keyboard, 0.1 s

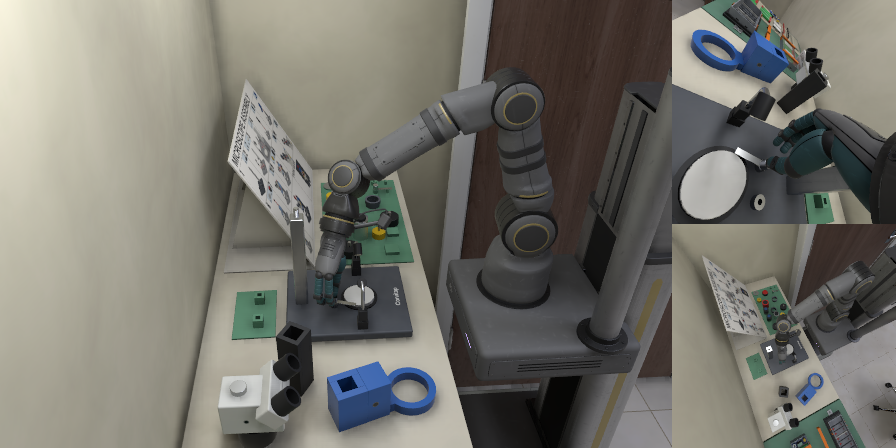R -23 720 815, -1 100 -2, -43 -2 -90, 15, tips 13 26 104, 20 53 106, 5 53 105. Base. Camera 1597, -1 57 82, 100 2 0

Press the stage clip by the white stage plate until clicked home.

> q1
